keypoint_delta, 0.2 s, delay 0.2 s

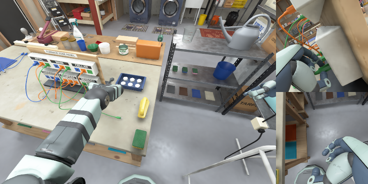R 397 330 272, -81 58 -6, 47 72 51, 20, tips 14 17 90, 14 62 91, 5 37 63, -8 34 55. L -317 609 570, -34 82 46, 90 42 -9, 2, tips 11 -29 89, 15 -49 92, 6 -38 53, -8 -36 47. Base. Head 10 49. Camera 678, 0 75 66, 100 0 0

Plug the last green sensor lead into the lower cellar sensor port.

R501501501498496497502502502t500500500i500500500m500500500r500500500 L503500502504502499496498500t500504500i500497499m500500500r500500500 B500500500
